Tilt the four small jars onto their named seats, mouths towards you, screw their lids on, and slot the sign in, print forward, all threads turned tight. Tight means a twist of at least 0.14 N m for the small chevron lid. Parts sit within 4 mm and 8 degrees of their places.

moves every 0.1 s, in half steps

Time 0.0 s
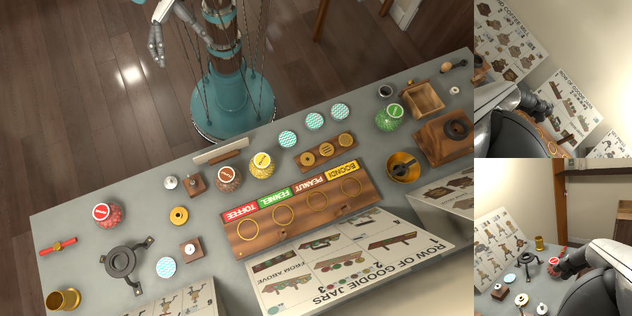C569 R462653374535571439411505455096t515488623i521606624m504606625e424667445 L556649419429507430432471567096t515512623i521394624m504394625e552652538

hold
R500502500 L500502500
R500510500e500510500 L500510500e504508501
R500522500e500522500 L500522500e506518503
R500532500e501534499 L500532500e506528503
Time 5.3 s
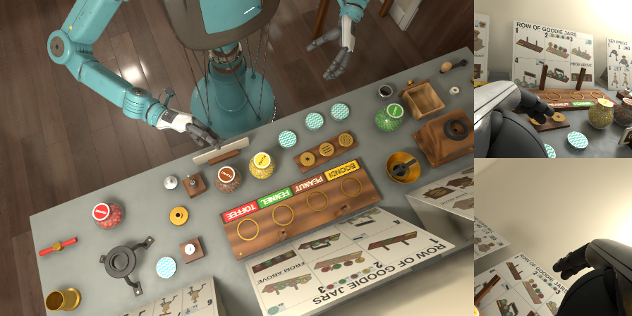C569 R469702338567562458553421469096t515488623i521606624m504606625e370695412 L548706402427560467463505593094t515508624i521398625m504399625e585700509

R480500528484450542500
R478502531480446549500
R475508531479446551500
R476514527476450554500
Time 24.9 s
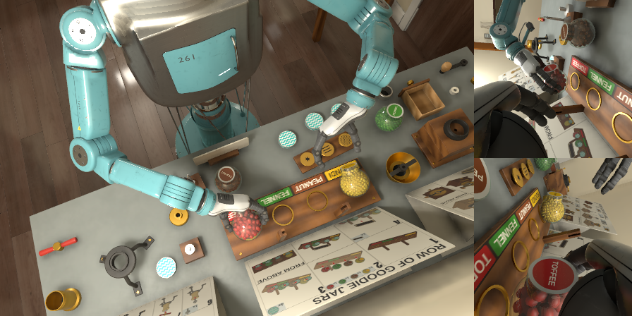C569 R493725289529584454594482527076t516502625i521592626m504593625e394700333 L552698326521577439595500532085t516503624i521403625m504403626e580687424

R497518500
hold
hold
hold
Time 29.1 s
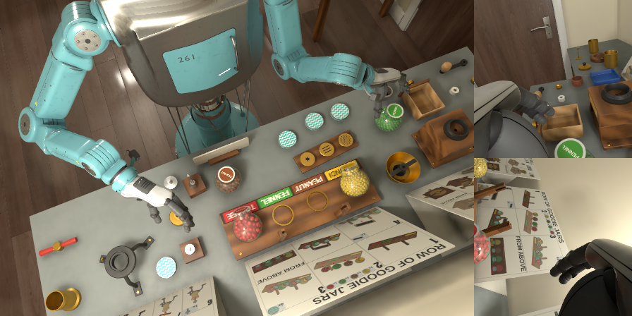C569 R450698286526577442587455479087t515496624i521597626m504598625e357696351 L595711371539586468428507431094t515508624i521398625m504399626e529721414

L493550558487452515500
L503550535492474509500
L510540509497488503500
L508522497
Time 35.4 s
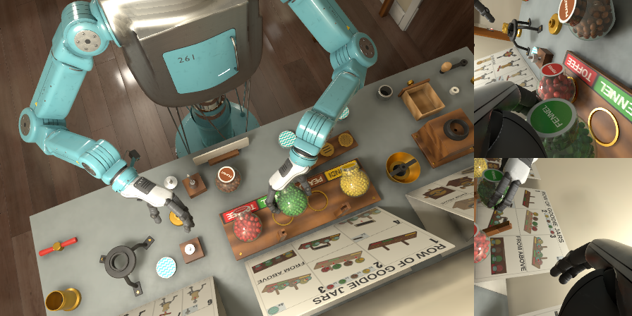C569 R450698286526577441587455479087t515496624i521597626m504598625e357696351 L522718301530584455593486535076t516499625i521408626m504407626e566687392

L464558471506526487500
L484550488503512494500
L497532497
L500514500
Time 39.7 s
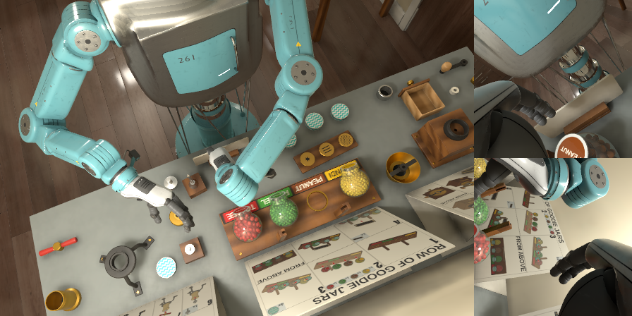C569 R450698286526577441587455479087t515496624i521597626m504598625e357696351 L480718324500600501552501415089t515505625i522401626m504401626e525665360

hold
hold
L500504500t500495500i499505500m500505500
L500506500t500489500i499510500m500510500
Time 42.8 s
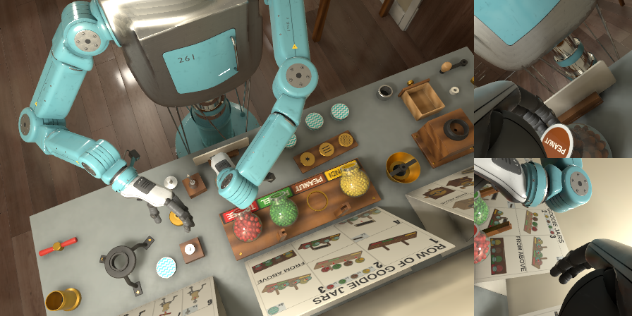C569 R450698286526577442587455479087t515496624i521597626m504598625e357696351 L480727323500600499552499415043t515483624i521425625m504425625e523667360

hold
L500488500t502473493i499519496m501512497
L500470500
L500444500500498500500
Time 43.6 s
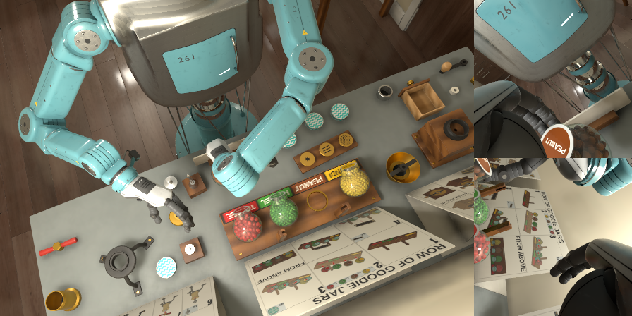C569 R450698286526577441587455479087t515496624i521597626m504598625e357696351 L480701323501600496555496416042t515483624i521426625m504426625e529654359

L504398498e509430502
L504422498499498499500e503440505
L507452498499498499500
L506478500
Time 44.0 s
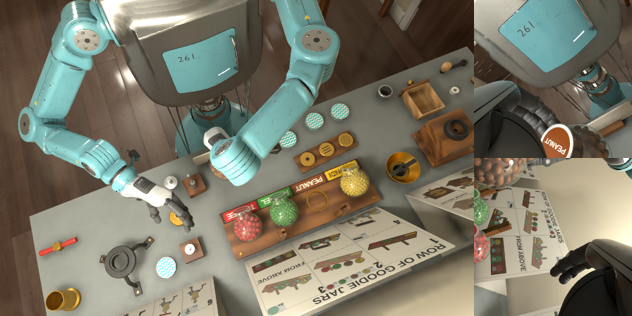C569 R450698286526577441587455479087t515496624i521597626m504598625e357695351 L481687323502600495556494417042t515483624i521426625m504426625e531642359

hold
L501498499
hold
hold
B500501500
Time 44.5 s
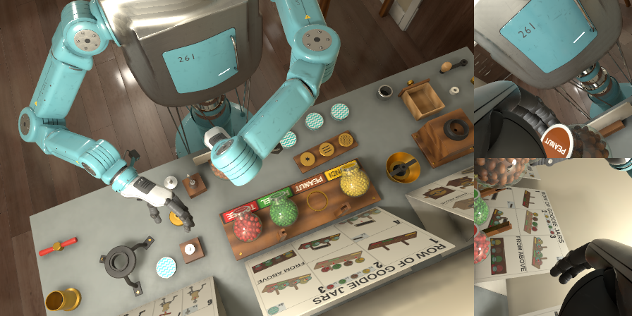C569 R450698286526577442587455479087t515496624i521597626m504598625e357695351 L481687323502600495556495417042t515483624i521426625m504426625e531642359

B499510500
B499525500
B499539500
B500548501
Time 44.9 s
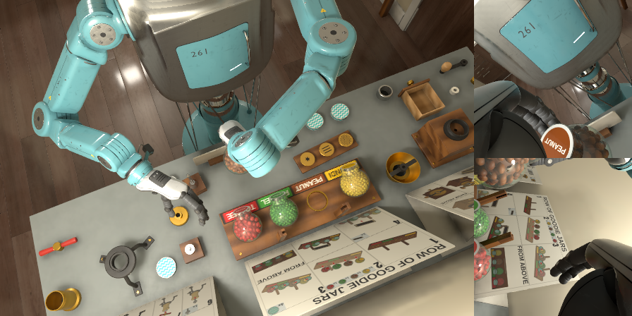C569 R461698291526577442587455479087t515496624i521597626m504598625e366695355 L493687328502600495556495417042t515483624i521426625m504426625e539642363

B500548501
B499540500
B499527500
hold
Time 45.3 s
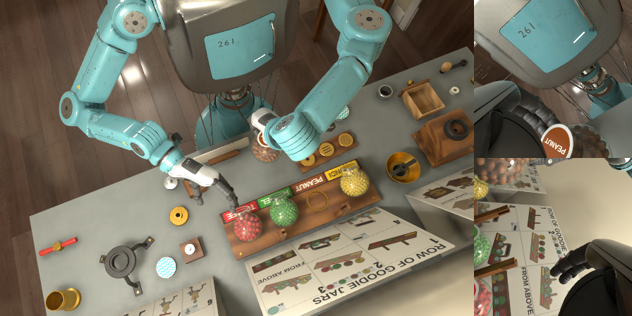C569 R476698297526577441587455479087t515496624i521597626m504598625e383696362 L508687334502600495556495417042t515483624i521426625m504426626e556642370

hold
hold
hold
hold
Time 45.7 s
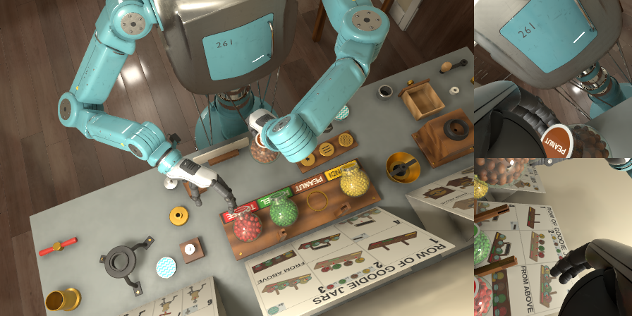C569 R475698296526577442587455479087t515496624i521597626m504598625e382695362 L507687333502600495556495417042t515483624i521426625m504426626e556642370

hold
hold
hold
hold
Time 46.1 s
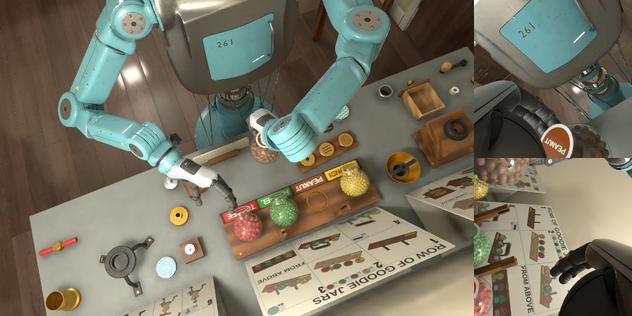C569 R475698296526577442587455479087t515496624i521597626m504598625e382695362 L507687333502600495556495417042t515483624i521426625m504426626e556642370

L515508495494500497500
L530520487486500495500
L546530482472500489500
L553536480460500485500
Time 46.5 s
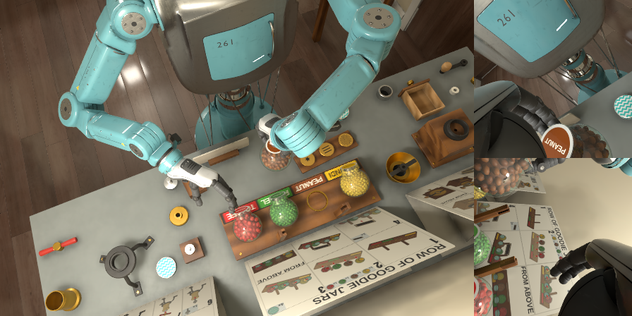C569 R475698296526577442587455479087t515496624i521597626m504598625e383695362 L514692330508598481555479419042t515483624i521426625m504426626e562642372

L558542480451498483500
L565548478445496480500e578492533
L567552477441488485500e580494540
L561554477442478493500e580506545
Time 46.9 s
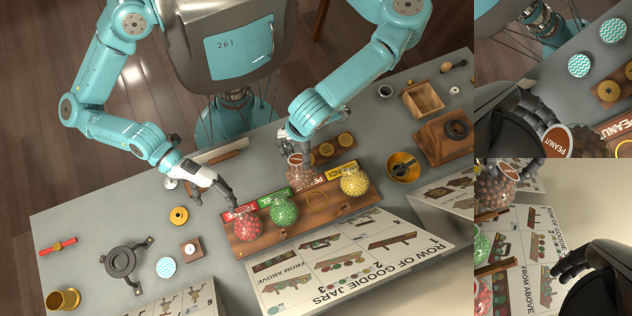C569 R475698296526577442587455479087t515496624i521597626m504598625e383696361 L528702324522581445555443439042t515483624i521426625m504426626e578641378

L554552482441470506500e575516548
L547552483441464517500e575536554
L540550485441462530500
L532552488444460538500
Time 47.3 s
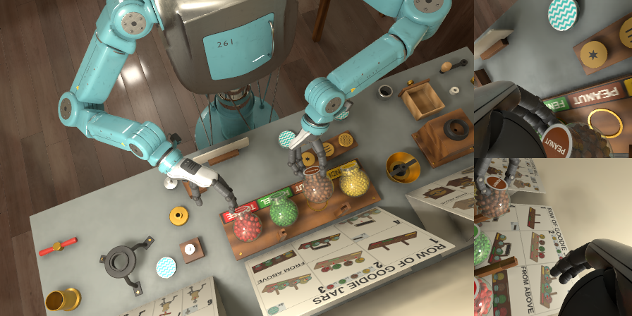C569 R475698296526577442587455479087t515496624i521597626m504598625e383695362 L538712319531556423574435483042t516483624i521426625m504426626e593649390

L522544493454464545500
L514540496466470544500
L507540498480482528500
L504540498491492510500
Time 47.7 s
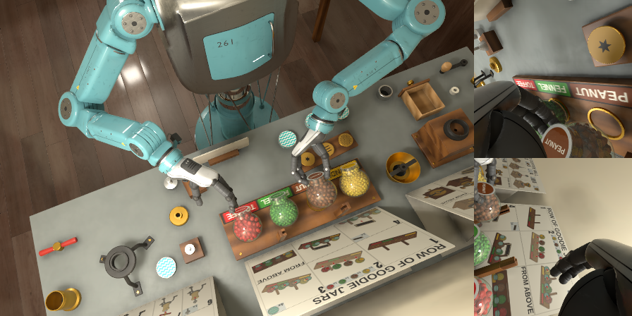C569 R475698296526577442587455479087t515496624i521597626m504598625e383695362 L541721319532547418589455509042t516483624i521426625m504426626e600666401

L503524497
L501510499499498501500
L500500500
hold
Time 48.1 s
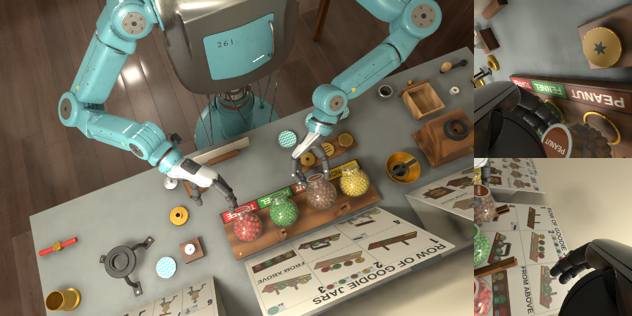C569 R475698296526577442587455479087t515496624i521597626m504598625e383695362 L541723318533547418589456510042t516483624i521426625m504426626e600670402

L500498500499500499500
hold
hold
L499512501489504498500
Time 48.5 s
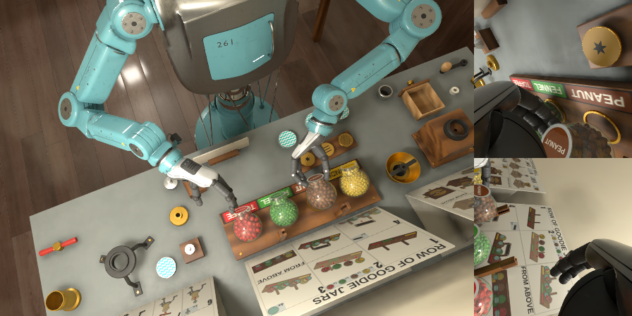C569 R475698296526577442587455479087t515496624i521597626m504598625e383695362 L541723318533546417589455510042t516483624i521426625m504426626e600670402

L497524500481506497500
L499526501484506497500
L500518500
L500514500499500499500
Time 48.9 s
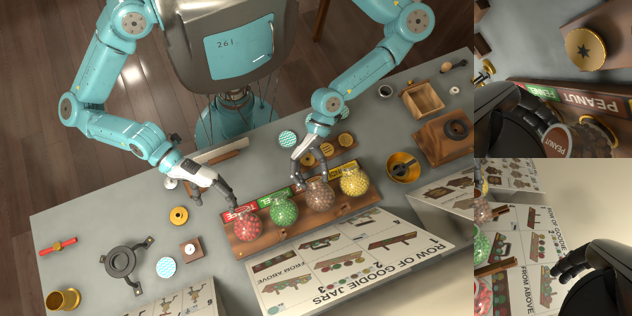C569 R475698296526577442587455479087t515496624i521597626m504598625e383695362 L541728318531538413588455511042t516483624i521426625m504426626e599676405

L499510499
L500506500
L500504500
hold
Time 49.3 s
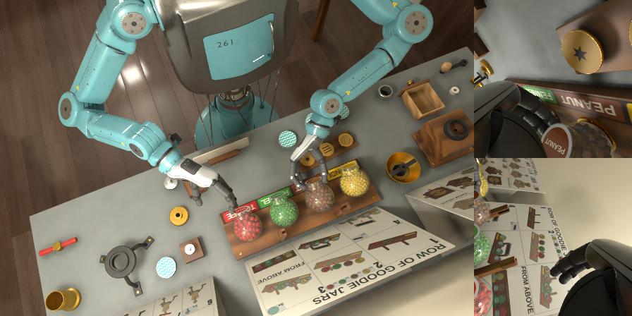C569 R475698296526577442587455479087t515496624i521597626m504598625e383695362 L541729318531538413588454511042t516483624i521426625m504426626e599677405

hold
Lt500479496i499514497m500509497
Lt500493499i500505499m500503499
L500498500t500501500i500499500m500499500
L500496500t500501500i500499500
Lt500501500i500498500m500498500
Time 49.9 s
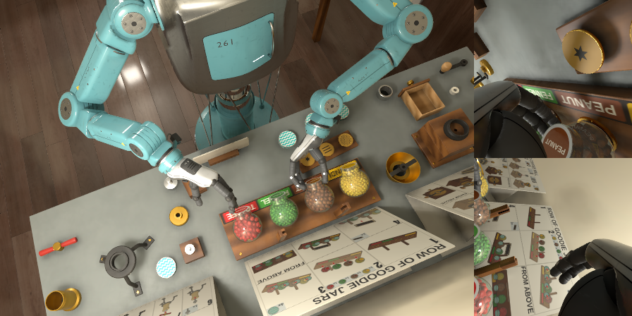C569 R475698296526577442587455479087t515496624i521597626m504598625e383695362 L541729318531538413588454511046t516485624i522424625m504424626e599677405

L499496504t500502500i500498500m500498500
L494492519t500505500i500495500m500494500
L492490536500500503500t500509500i499489500m500490500
L500490557506496514500t499508500i499489500m500490500
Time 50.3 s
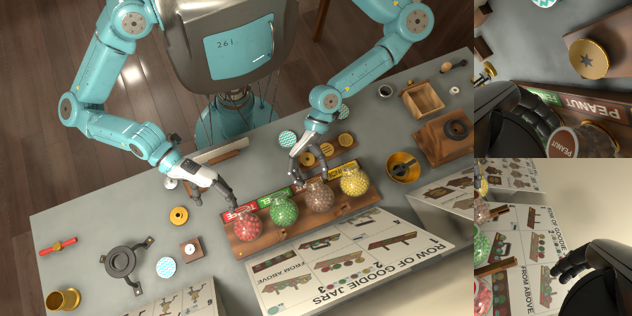C569 R475698296526577442587455479087t515496624i521597626m504598625e383695362 L539727321531538413589455512057t516490625i521417626m504418626e600677407

L514490571513490525500i500494500
L527492575519482541500
L534494570524474551500m500499499
L539498567528468555500
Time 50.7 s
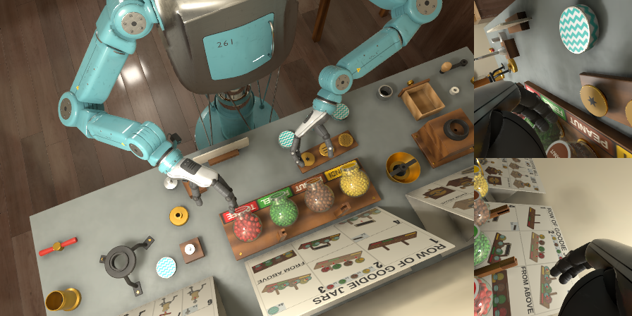C569 R475698296526577442587455479087t515496624i521597626m504598625e383695362 L544726337528557423596478519068t515495625i521411626m504412626e607676421

L539498564530466554500
L539500564530462551500
L540502563531460546500
L543504563533456544500
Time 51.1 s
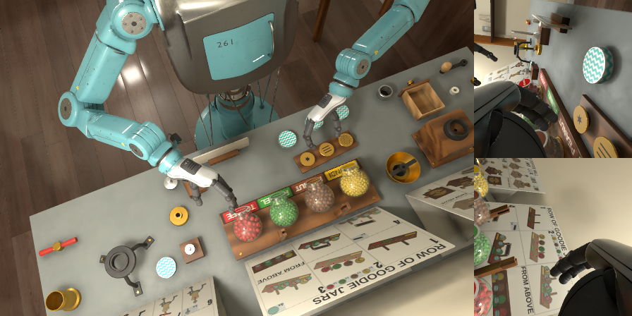C569 R475698296526577442587455479087t515496624i521597626m504598625e382695362 L552727352520580444590507543069t515495624i521411626m504411625e612672438

L542504562533454541500
L542506562535452536500
L542508562536450532500
L542510562538450529500
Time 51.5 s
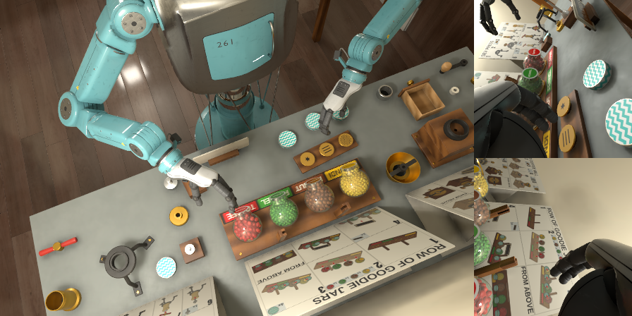C569 R475698296526577442587455479087t515496624i521597626m504598625e383695362 L560729366510595472566515574069t515495624i521411626m504411625e614665451

L543512560540450525500
L540516557532456518500
L535524553526466513500
L523532537516480506500
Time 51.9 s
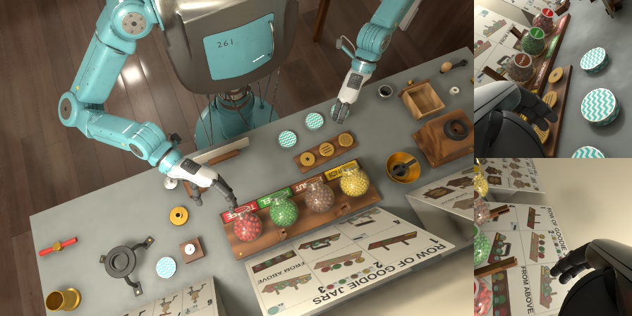C569 R475698296526577442587455479087t515496624i521597626m504598625e383695362 L568733379500600497538503593069t515495624i521411626m504411625e614659460

L512534516
L503524503
hold
hold
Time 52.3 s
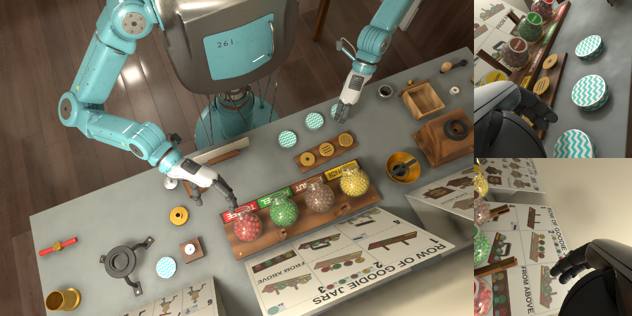C569 R475698296526577442587455479087t515496624i521597626m504598625e383695362 L569737381500600500534500594069t515495624i521411626m504411625e614660460

hold
hold
hold
L499498499
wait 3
L501510499
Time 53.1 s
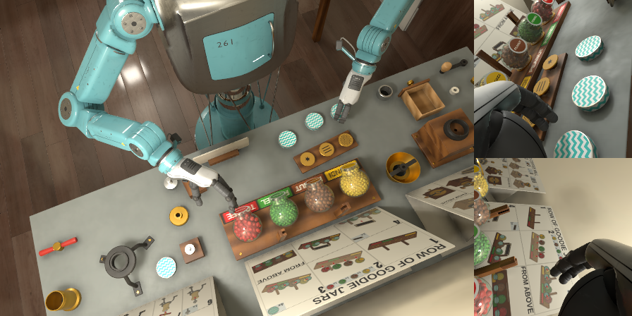C569 R475698296526577442587455479087t515496624i521597626m504598625e383695362 L569737381500600500535500594069t515495624i521411626m504411625e614660460

L500518500
L500526500503500500500
L500526500
L500524500
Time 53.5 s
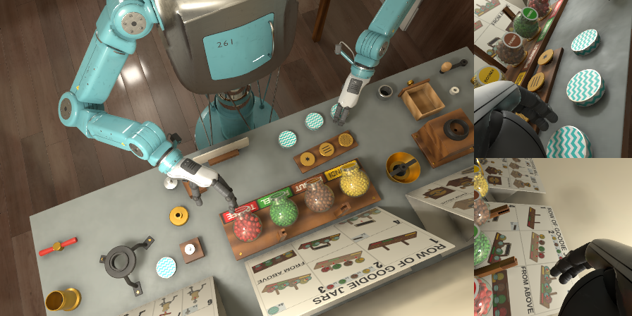C569 R475698296526577442587455479087t515496624i521597626m504598625e383695362 L569742381500600501535499594069t515495624i521411626m504411625e614663458

L500518500
L500512500
L500504500
hold
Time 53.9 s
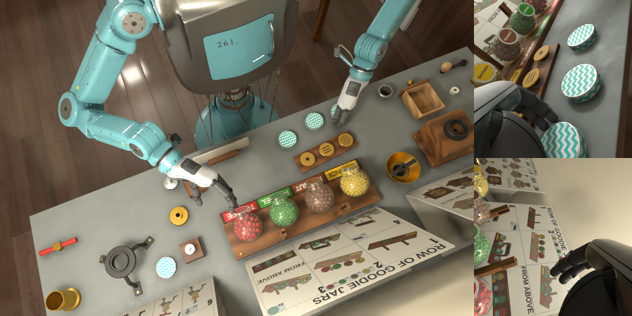C569 R475698296526577442587455479087t515496624i521597626m504598625e383695362 L569744381500600501535499594069t515495624i521411626m504411625e613664458

hold
Rt500506500i500495500m500494500 Lt500495500i500504500m500505500
Rt500512500i500490500m500489500
Rt500512500i500489500m500488500 Li500504500m500505500
Rt500512500i500489500m500488500 Lt500496500i500504500m500505500
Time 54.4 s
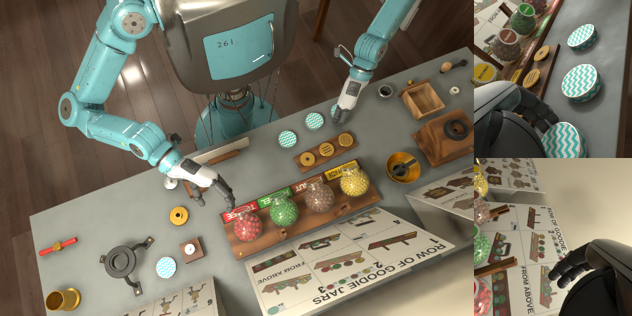C569 R475698296526577442587455479067t515506624i521588626m504588625e383695362 L569744381500600501535499594060t515491625i521415626m504416625e613664458

Rt500511500i500489500m500489500 Lt500496500i500504500m500505500
Rt500504500i500498500m500499500 Lt500496500i500505500m500505500
Rt500499500i500499500m500499500 Lt500496500i500505500m500505500
Rt500502500i500497500m500497500 Lt500501500i500505500m500499500
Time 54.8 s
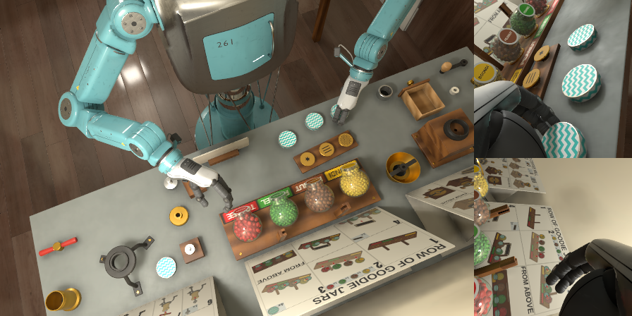C569 R475698296526577442587455479053t515513624i521580626m504581625e383695362 L569744381500600501535499594052t515488625i521421626m504421625e613664458

Rt500506499i500494499 Lt500497500i500502500m500501500
Rt500501500i500498500m500498500 Lt501488499i500506499m500503499
Rt500503500i500498500m500499500 Lt501480497i499510498m500506499
Rt500500501i500501500 Lt501479497i499512498m500506499
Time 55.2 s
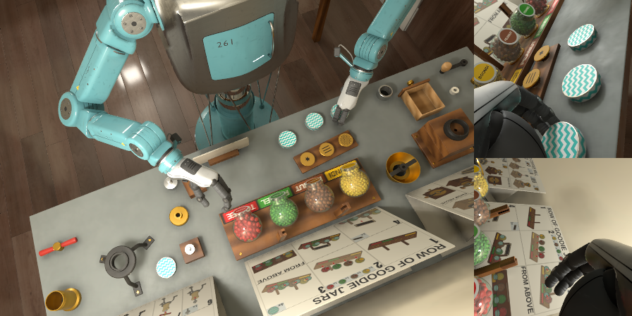C569 R475698296526577442587455479045t515517624i521576626m504577625e383695362 L569744381500600501535499594050t515486624i521421625m504421625e613664458

R511502502 L499490499t501479497i499514498m501508499
R532504507501498501500 L498472496497500500500
R556508513506494503500 L496460486487502496500m501509498
R580512516510490504500 L493458469473506492500m500508498
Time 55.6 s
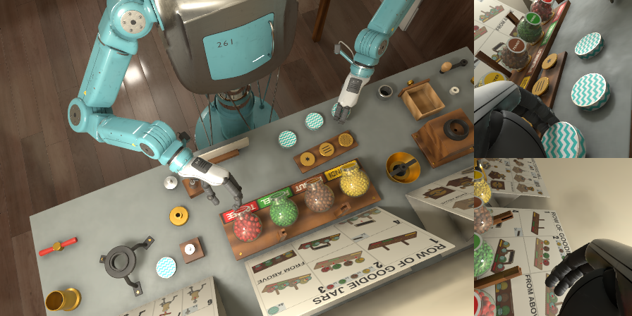C569 R483699298527579444588456481045t515517625i521577625m504577625e388698359 L569738379502600494536505593049t515486624i521422625m504422625e614662459

R600514520516484506500 L488460457460510488500
R614516522520478507500 L483464450450514484500
R622518523523474507500 L483468447444514482500e497520495
R623518525524474506500 L483470444444514479500e495532493
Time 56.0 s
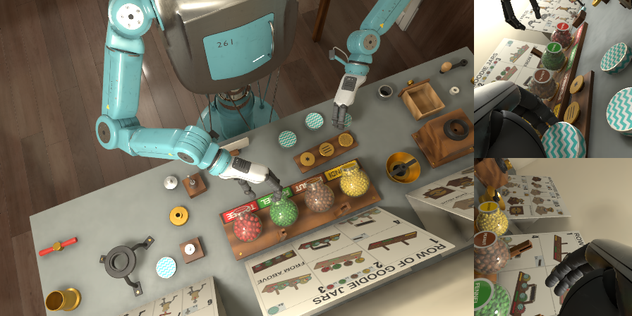C569 R508703304530587461592464489045t515517625i521577625m504577625e408701348 L566731367512590459546532583049t515486624i521422625m504422625e613664459

R623518525524474503500 L483472441445514477500
R624520523523474502500 L483476441445514477500
R624522523521472500500 L487478440445512475500
R624522523523472499500 L487482440446510473500
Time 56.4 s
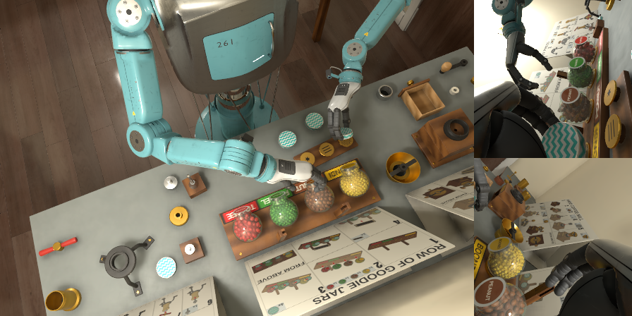C569 R534708310533593482594467502045t515517625i521577625m504577625e431698342 L563725353520565427560551562049t515486624i521422625m504422625e610676457

R622524523524472497500 L488486438449508476500e473568476
R621526520522474496500 L492492437458506478500
R613528521518476495500 L498498442471504485500
R602530521512482495500e600452514 L506508454485502492500
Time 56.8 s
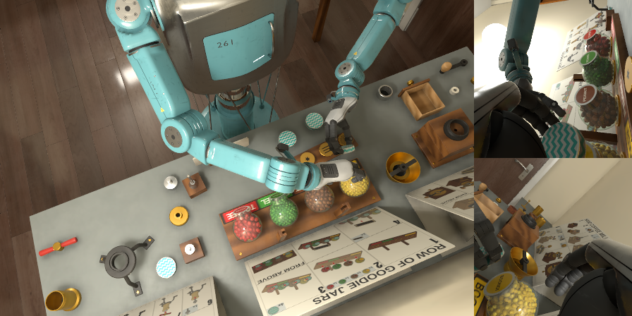C569 R559713316536593503592464514045t515517625i521577625m504577625e456690342 L562723340524541412569556545049t515486624i521422625m504422625e605689451

R573532514508490497500e571456510 L510510471
R540536506e539474505 L505506488
R514532499e513492504 L500502497
hold
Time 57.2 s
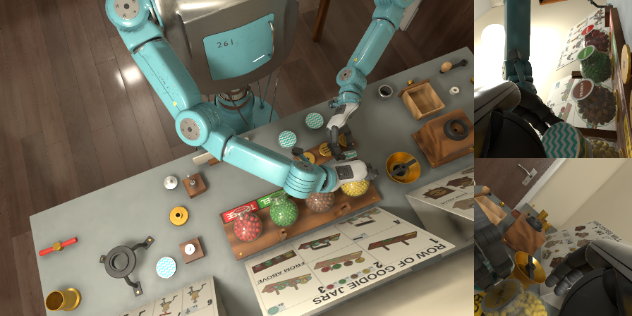C569 R566720317537593506591463516045t515517625i521577625m504577625e466684344 L563724337524540412570556545049t515486624i521422625m504422625e604691448

hold
hold
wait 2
R500500497
hold
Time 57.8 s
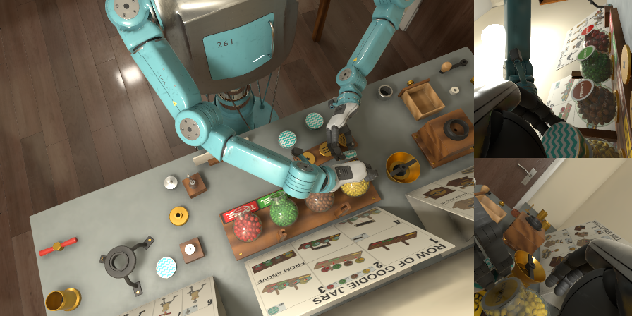C569 R566720317537593506591463516045t515517625i521577625m504577625e466684344 L563724337524540412570556545049t515486624i521422625m504422625e604690448

hold
hold
R499514501 L502506491499498499500
R497526503e496502499 L506510484499496499500
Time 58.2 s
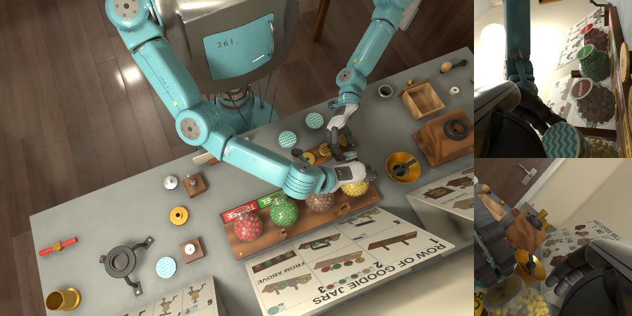C569 R566722317537593506591463516045t515517625i521577625m504577625e466684344 L564725336525540412570556545049t515486624i521422625m504422625e603691448

R499528501e497500497 L509512481
R499520499e500498497 L508510483
R501516501e500498500 L505508486
R500512500e500498500 L504506490
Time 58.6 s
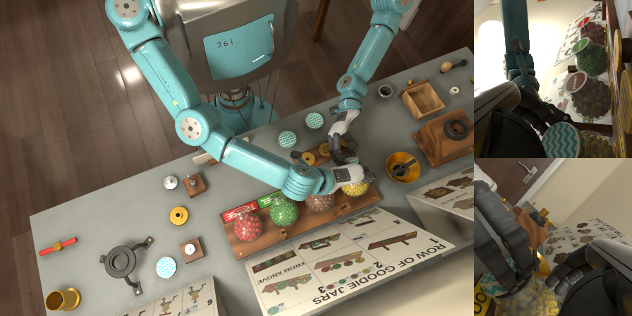C569 R566725317538592506591462515046t515517625i521577625m504578625e466683343 L565727333526540412569556545049t515486624i521422625m504422625e602693445

Rt500500499m500499500e501500501 L502504491
R499510501 L500500492
L497498492503496500500
Rm500497500 L497498492505494497500
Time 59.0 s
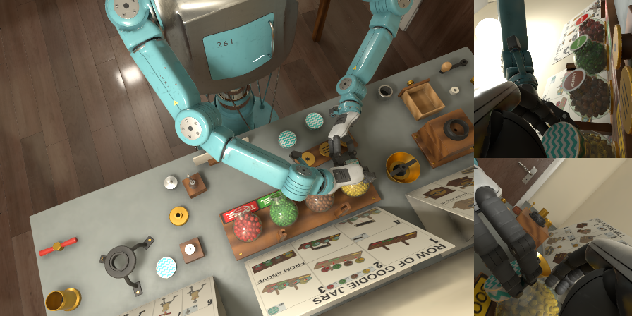C569 R566725317538592506591462515047t515517624i521577625m504579625e466683343 L565727331527541413569555547049t515486624i521422625m504422625e601694444

Ri499499500 L498498493508490497500t500479496i500513498
Rt500503500i500498500m500498500 L500500494510488498500
Rt500507500i500496500 L501502493510492498500
L501504493507496498500
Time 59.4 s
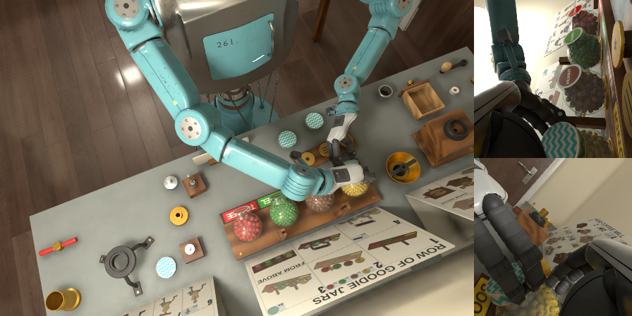C569 R566725317538592506591462515045t515518624i521577625m504579625e466683343 L565727330534546418567550555049t515487624i522422625m504422625e601694443

hold
Rt500503500i500497500
Rt501501500i500498500
Rt501500500i500499500m501498500
hold
Rt500499500m500499500 L501500499504506490500
